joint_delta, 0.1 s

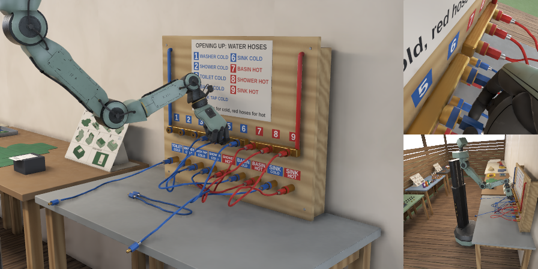R joints -17 37 74 -20 -93 82, 763 161 244, 13 35 -93, 46 -85 -25, 3, tips 21 40 129, 24 70 132, 8 55 75, -14 52 67. Torso joints 781. Base. Camera 159 -1727 683, 27 94 -20, 96 -28 -1

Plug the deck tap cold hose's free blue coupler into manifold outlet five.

R496519472504512502497t503522488i506477483m500500500r500500500 B500500500
